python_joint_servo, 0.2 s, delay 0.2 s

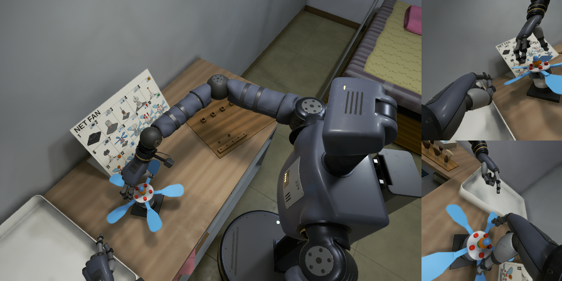R joints 84 26 -93 78 88 -47 -4, 622 -22 180, 0 0 -100, 56 83 0, 96, tips 15 -13 123, 23 106 124, 7 106 125, -10 40 66, -21 39 59. L joints 48 41 -46 64 121 -46 -56, 669 213 151, 16 -55 -82, -67 55 -50, 0, tips 33 -78 95, 29 -109 122, 6 -40 64, -10 -37 59, -22 -38 55. Torso joints 724. Base. Camera 358 361 1088, 2 -57 -82, -99 -11 5
right.servo_j([1.468, 0.448, -1.622, 1.367, 1.541, -0.817, -0.070])
right.gripper.move(0.096)
right.move_thumb(0.015, -0.013, 0.123)
right.move_index(0.023, 0.106, 0.124)
right.move_middle(0.007, 0.106, 0.125)
right.move_ring(-0.010, 0.040, 0.066)
right.move_little(-0.021, 0.039, 0.059)
left.servo_j([0.836, 0.714, -0.804, 1.110, 2.107, -0.811, -0.982])
left.gripper.move(0.000)
left.move_thumb(0.033, -0.078, 0.095)
left.move_index(0.029, -0.109, 0.122)
left.move_middle(0.006, -0.040, 0.064)
left.move_ring(-0.010, -0.037, 0.059)
left.move_little(-0.022, -0.038, 0.055)
torso.move(0.724)
base.move(0.000, 0.000, 0.000)

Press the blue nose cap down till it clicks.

right.servo_j([1.563, 0.564, -1.616, 1.540, 1.566, -0.878, 0.000])
right.move_thumb(0.016, -0.013, 0.124)
right.move_index(0.024, 0.106, 0.125)
right.move_middle(0.006, 0.106, 0.125)
left.servo_j([0.837, 0.716, -0.806, 1.116, 2.105, -0.808, -0.976])
left.move_middle(0.005, -0.040, 0.064)
left.move_ring(-0.010, -0.038, 0.059)
torso.move(0.723)
